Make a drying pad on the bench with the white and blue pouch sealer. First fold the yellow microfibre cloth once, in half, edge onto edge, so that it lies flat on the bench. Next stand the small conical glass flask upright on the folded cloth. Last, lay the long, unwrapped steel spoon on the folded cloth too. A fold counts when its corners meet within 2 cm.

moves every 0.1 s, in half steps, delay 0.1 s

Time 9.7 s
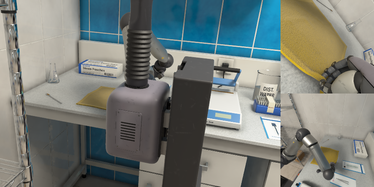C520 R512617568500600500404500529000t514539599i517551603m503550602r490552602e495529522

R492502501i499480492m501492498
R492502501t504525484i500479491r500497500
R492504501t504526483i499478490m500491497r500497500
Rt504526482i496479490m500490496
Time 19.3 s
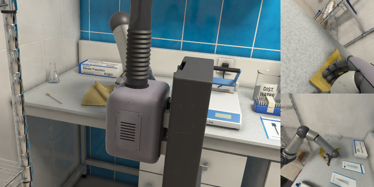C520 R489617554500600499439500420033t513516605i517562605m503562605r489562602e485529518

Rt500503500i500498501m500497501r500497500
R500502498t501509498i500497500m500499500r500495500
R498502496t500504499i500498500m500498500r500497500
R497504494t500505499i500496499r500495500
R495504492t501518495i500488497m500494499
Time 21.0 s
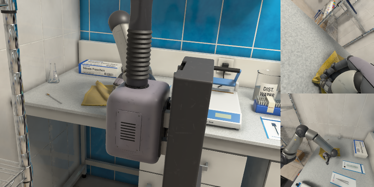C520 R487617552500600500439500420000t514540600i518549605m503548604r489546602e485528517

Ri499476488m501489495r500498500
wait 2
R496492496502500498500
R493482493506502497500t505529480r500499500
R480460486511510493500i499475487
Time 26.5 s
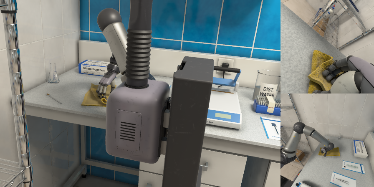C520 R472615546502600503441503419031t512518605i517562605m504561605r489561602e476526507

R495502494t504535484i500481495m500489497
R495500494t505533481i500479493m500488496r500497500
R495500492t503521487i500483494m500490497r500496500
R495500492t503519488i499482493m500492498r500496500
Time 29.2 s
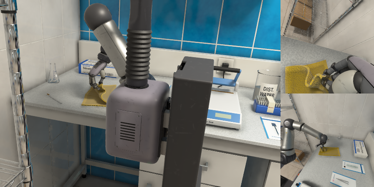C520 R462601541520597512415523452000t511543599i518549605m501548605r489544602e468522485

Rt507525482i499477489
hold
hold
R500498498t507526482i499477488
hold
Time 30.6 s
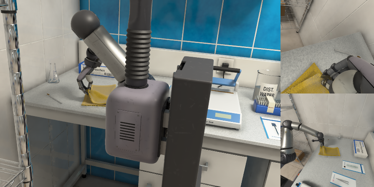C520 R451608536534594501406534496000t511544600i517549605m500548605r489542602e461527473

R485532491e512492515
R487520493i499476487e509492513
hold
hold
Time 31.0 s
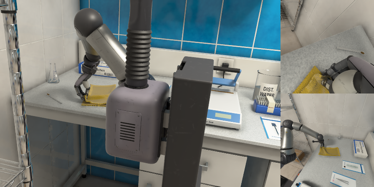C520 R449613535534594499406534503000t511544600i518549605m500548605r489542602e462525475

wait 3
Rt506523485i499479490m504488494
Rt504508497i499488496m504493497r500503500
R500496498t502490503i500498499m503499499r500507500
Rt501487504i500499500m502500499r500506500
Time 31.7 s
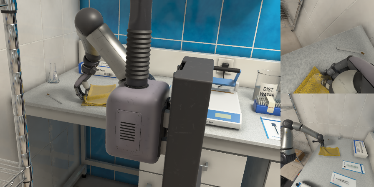C520 R449613535534594499406534503000t511544600i518549605m502548606r489543602e463525476

R500494498t502481505i500503500m501504499r500507500
R502492498t502485504i500501500m501502499r500503500
R502486498500500502500t501489501i500506500m500506500r500506500
R502480498501500506500t500499500i500501500m500501500r500501500
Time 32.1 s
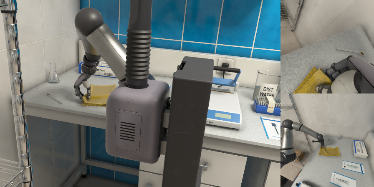C520 R449613535534594499406534503011t513527605i518550605m504551605r489550602e463525476

R502466498501500512500t500497499i500506500m499505500r500506500
R502450498502500518500t500501499i500501500m500501500r500502500
R504448498500500520500t500497500i500505500m500504501r500505500
R504456496500500516500m500503500
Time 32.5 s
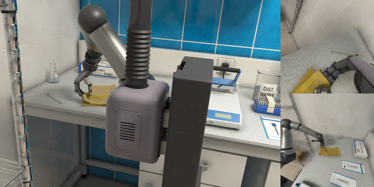C520 R449608535528596499404528503019t513523605i518555606m503555605r489555602e466522475

R502472498499500510500
R500486498501500506500
hold
hold
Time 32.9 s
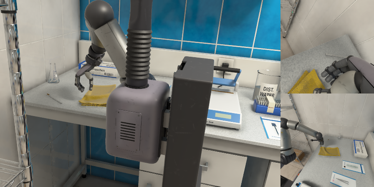C520 R449602535521598499402521503024t513521605i518558606m503558605r489558602e471519474

hold
R502500502500512502500t500499500i500501500m500501501r500501500e493504495
R505502506500526504500t500497500i500503500m500503501r500503500
R507504511503548506500t500496500m500503500r500504500
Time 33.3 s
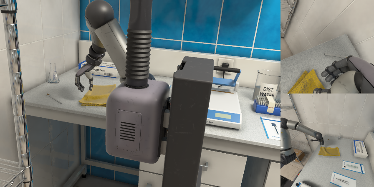C520 R449602536520598499402520506025t513521605i518559606m503559606r489559602e471519474

R510506515503564510500r500502500
R512508519505578512500t500496500i500504500m500504500r500504500e485512469
R512508521505584514500i500502500m500503500r500502500e493508469
R512510521507586513500t500495500i500505500m500505500r500505500e507498473
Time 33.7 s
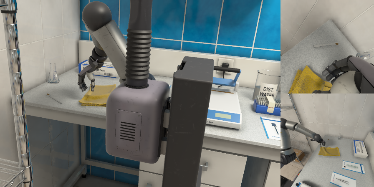C520 R450604538513599494411514542034t513516605i518563606m503563606r489563602e470520470

R512508521509586511500t500497500i500502500m500502500r500502500e524488479
R514508521511586511500t500495500i500505500m500505500r500505500e524486483
R512512519513582509500t500497500i500502500m500502500r500503500e514492484
R510524517513572507500t500495500i500505500m500505500r500505500e508496501
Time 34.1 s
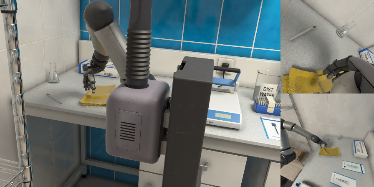C520 R452606542503600495442506581043t513512605i518567606m503567606r489567602e472519466

R507538513511558505500e500498520
R505546508506536503500e504494540
R502544504e489504533
R502534500500506500500e480512516
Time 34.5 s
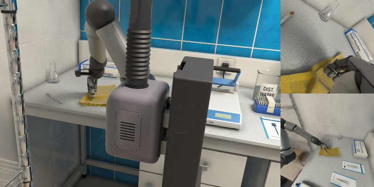C520 R453611545500600500469500595050t512508605i518570606m503571605r489571602e472518468

R500522498e470520499
Re477514494
hold
hold
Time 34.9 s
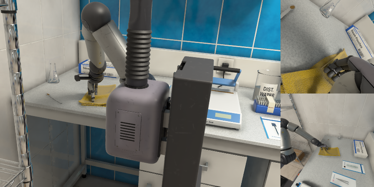C520 R453616545500600500472500596050t512508605i518571606m503571605r489571602e469520470

Rt500502500i500499500m500499500r500495500
Rt501507499i500496499m500497499
R500500498t501512498i500493499m500496499
Rt501510499m500496500r500496500
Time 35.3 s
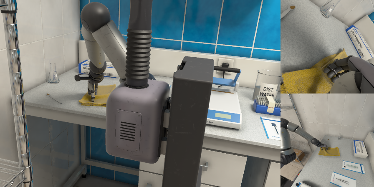C520 R453616545500600500472500596045t513511605i518569605m503569605r489567602e469520470

Ri500495500m500496500r500495500
Rt500501500m500496500r500494500
Rm500496500r500495500
Rr500496500
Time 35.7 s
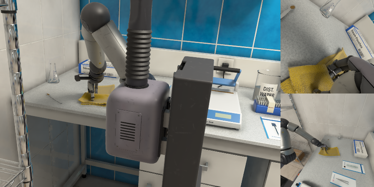C520 R453616545500600500472500596033t513518604i518563605m503564605r489561602e468521470

Rt499499500
Rt499496501i500503501m500502501r500503500
Rt499490501i500508501m500508501r500511500
Rt500488500i500510500m500510500r500513500
Rt500489500i500509500m500509500r500511500
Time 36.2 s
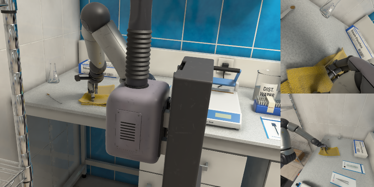C520 R453616545500600500472500596042t512513605i518567606m503567606r489566602e469520470

Rt500492500i500506500m500507500
R500500500t500494500i500504500
hold
Rt500495499i500505499m500505499r500503500
Rt500495499m500505499
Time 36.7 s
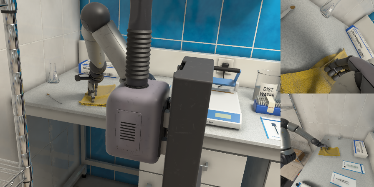C520 R453616545500600500472500596059t512503604i518575606m503575605r489574602e468521470

Rt500493499i499507499m500508499r500506500
Rt500494500i499506499
R500502500m500505500
Ri500502500
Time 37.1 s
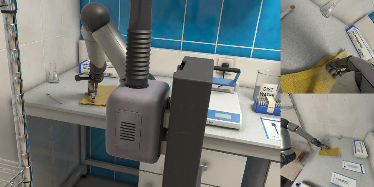C520 R453616545500600500472500596070t512498604i517580605m503581604r489578602e468521470

Rt501496500i501504500m500504501r500503500
Rt501497500
Rt501494499i501505500m500506500r500505500
Ri500504500m500505500
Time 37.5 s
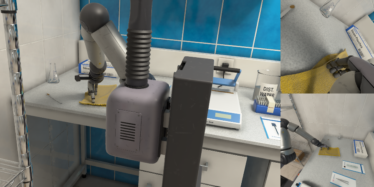C520 R453616545500600500472500596079t513494604i518586604m503585605r489582602e468521470

R498500500t500494498i500505499m500508500r500506500
Rt500495498
Ri500502499
Ri500499500
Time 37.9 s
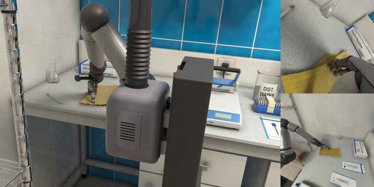C520 R453616545500600500472500596081t513489603i518591604m503591605r489588602e468521470

R500502498t500500499i500497501m500501499
Rt500502500m500500499
Rt500503501m500499500
Rt500504501
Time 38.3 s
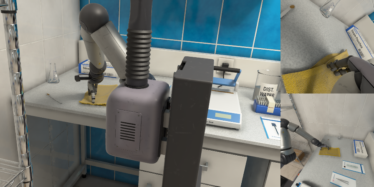C520 R453616545500600500472500596081t513489602i518587605m503591605r489589602e467521470

Rt500505502m500498501
Rt500506501m500498500
Rt500506501m500497500
Rt500505501
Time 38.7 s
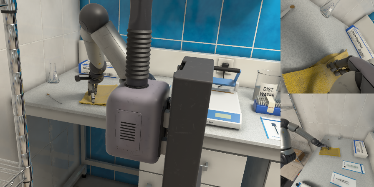C520 R453616545500600500472500596081t513494603i518587605m503590605r489589602e467521470

Rt500502500m500497500
Rt500501500
Rt500499500
Rm500498501
Ri500502499
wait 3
Ri500503499
hold
Ri500504499
hold
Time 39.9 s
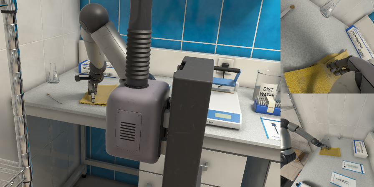C520 R453616545500600500472500596080t513495604i518587605m503588605r489589602e467521470

hold
hold
Ri501500500
hold
Ri500499500
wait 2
Ri500499501
hold
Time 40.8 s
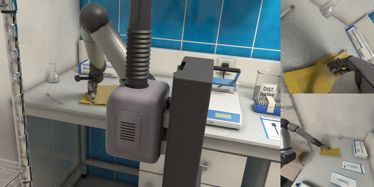C520 R453616545500600500472500596081t513495604i518589604m503588605r489589602e467521470

Ri500498501
hold
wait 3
R500492498i500498501
R500482500t500501500r501499500e553466529
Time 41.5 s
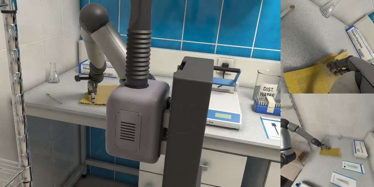C520 R453616545500600500472500596080t513495604i518588605m503588605r489589602e467521470

R499466508500504500500e625436578
R496452517502510500500t500501501i500497500m500497500r500497500e644438590
R491458533502524500500t499499501i500498500r500497500e601464582
R485474552502536500500t499501501i500498500e531496563
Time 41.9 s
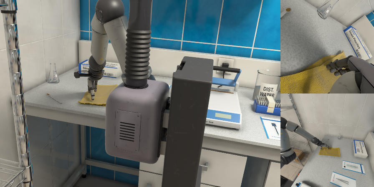C520 R453612547500600501474499596077t513496604i518585605m503586606r490587602e483513479

R479490567502546500500t500505501m500501500r500497500e482516556
R476498577502552500500t500514501i500495501m500498500r500495500e464526556
R478500581504554500500t500503500i500496500m500496500
R480500578504552500500t500500499i500496500r500495500
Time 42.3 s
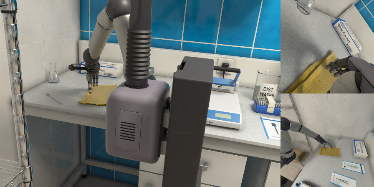C520 R450609557500600502497498600070t513501606i518582606m503585605r490583602e485514490

R481510570504546500500m500495500r500497500
R484522558504540500500t500505500i500498500m500498500
R490534537504526500500t501517500i500491501m500495500
R496540519t500502500i500499500m500499500
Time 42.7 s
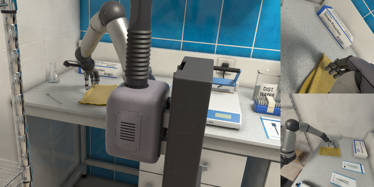C520 R447610570502600503526497597064t513502605i518578606m503579605r490578602e478520499

R498532504t500494499i500502499
R502522500
R500510498
R502504498500500500500
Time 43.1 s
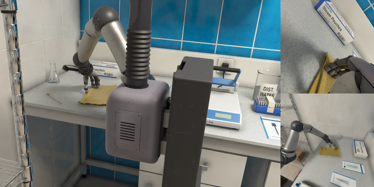C520 R447616573502600504531496595061t513504605i518577605m503578605r490578602e473525502

Rt500497500
hold
Ri500502500
Rt500497500
Rt500495500i500504501m500502500r500502500
R500502500
Rt500493500i500505500m500505500r500503500
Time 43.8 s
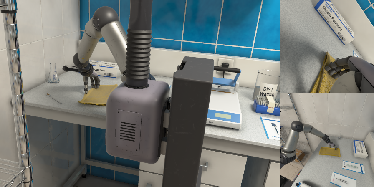C520 R447616573502600504532496595066t513500605i518580606m504578605r490579602e473525502

R502500502t500494499i500504499
R502500502t500492499i500506499m500506500r500503500
R502502504t500493498m500505499
R502500504t500492498i500505499m499507499r500504500
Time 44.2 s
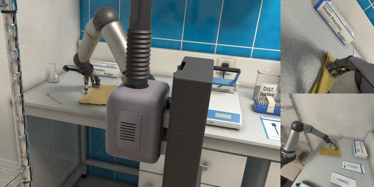C520 R447616573502600504532496595076t513495605i518585605m503583605r490582602e473525502

Rt500494498
R502500502r500502500
Rt500498499m500502500
Rt500501500i500499500m500501500
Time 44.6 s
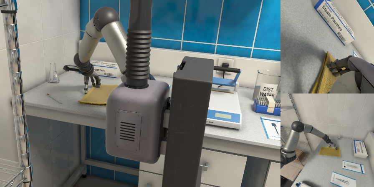C520 R447616574502600504531496595081t512489603i518588605m503588604r490585602e473525503

Rm501500501
Rt500502501i500498500m501499501
Rt500502501
R500496498t500503501i500498500m500498500
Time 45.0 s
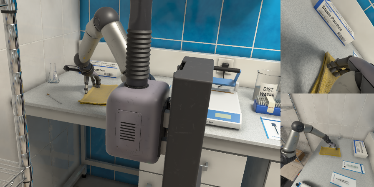C520 R447616574502600504531496595081t513490603i518587605m503587605r490585602e473525503

R500484498t500503501i500498501
R498468498t500504501i500496501m500497500r500498500
R484440506502496504500t500509502i500493501m500498500r500494500
R467416515505492508500t500519503i500488502m500496501
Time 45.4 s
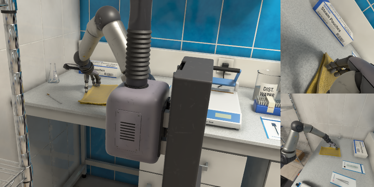C520 R447615574502600504531496595079t513493604i517585605m503586605r490585602e475524503

R447406528505486514500t501533500i500482501m500491501r500496500
R429408537508482517500t500498499i500499500m500495500r500497500e526494515
R416416543508480521500i500505498m500497499e514504523
R408422546510478523500t500494498i500499498m500490499r500490500e505514530
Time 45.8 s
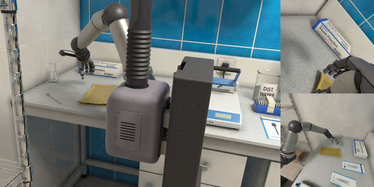C520 R438599580494600507524494597051t513511607i517572607m503578606r490578602e481521504

R404434546508478523500t500498498i500500499m500496500r500497500e498524538
R403448550508478523500t500496499i500499500m500498500r500499500
R399464553508478523500t500498499i500499500m500499500r500499500
R395478553506476523500t500506500i500494500m500497500r500495500
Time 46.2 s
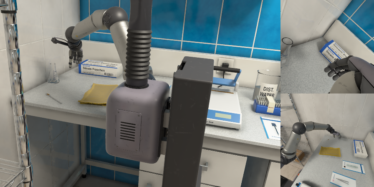C520 R421588588480597510512492599057t513503605i517573605m503573605r490574602e481525510

R393488553506476523500t500502500i500498500m500498500r500498500
R397494553504478524500t500505500i500497500m500496500r500496500
R414496547504482520500t500509500i500495500
R437498535504486516500t501521497i500488499m500494499
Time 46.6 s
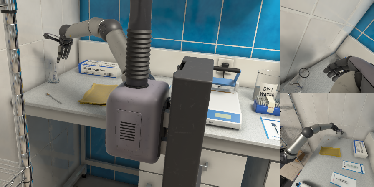C520 R405586597468594510501490599050t513507605i517570605m503571605r490571602e476537520

R464498520t500502500i500498500m500499500
Rt500495500i500504500
hold
Ri500503500
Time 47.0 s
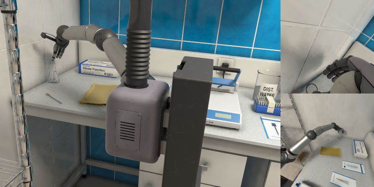C520 R396586602461592509496488599038t513516604i517565605m504567605r490568602e471546524

R502498498
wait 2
R502506496
R503516492t500501500r500498500
R501530490t500506500i500497500m500498500
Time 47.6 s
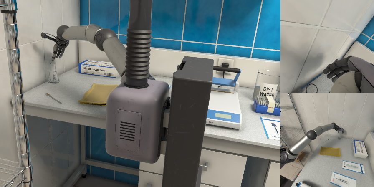C520 R396586602461591509496488599044t513511604i517567605m503568605r490568602e471547524

R497542490t500502500m500497500r500497500e491502495
R489550495500500502500t500505500m500498500e483516496
R484550498t499500500m500498500
R484542500t500504500i500498500
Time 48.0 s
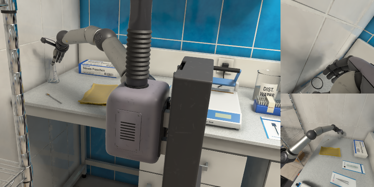C520 R395592601460591509496488599038t513515604i517565605m504565605r490565603e470547524

R488528499t500499500i500499500
hold
R498504498
hold
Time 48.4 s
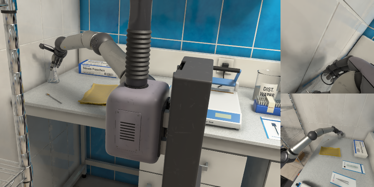C520 R393599601460591509496488599036t513516604i517564605m504564605r490565603e468551524

Rt500503500i500497500m500496500r500496500
R502498498t500504500i500498500m500499500
Rt500503500i500497500m500497500
Rt500505500i500497500
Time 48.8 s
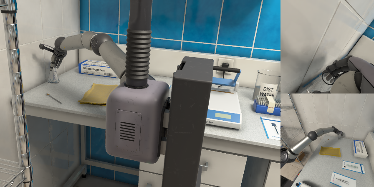C520 R393599602460591509496488599032t513517604i517562605m504562605r490562603e468551524

Rt500499500i501500500m500499500
Rt500505499i500498499m500498499r500496500
Rt500502500i500497500m500497500
Rt500504500i500498500m500499500
Rt501509498i500495499m500498499
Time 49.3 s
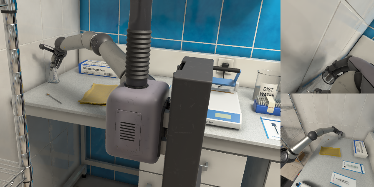C520 R393599602460591509496488599025t513521604i518559605m504559605r490558603e468551524

R502498498t501516496i500491498m500495499
Rm500495499r500496500
Rm500494499
Rt501513496i499491498m500493498r500496500
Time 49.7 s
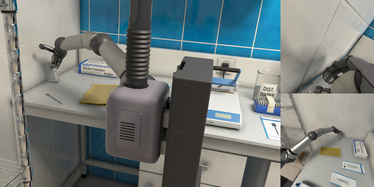C520 R393599602460591509496488599019t513525604i518556605m503559605r490557603e468551524

Rr500497500
Rt500514496
hold
hold
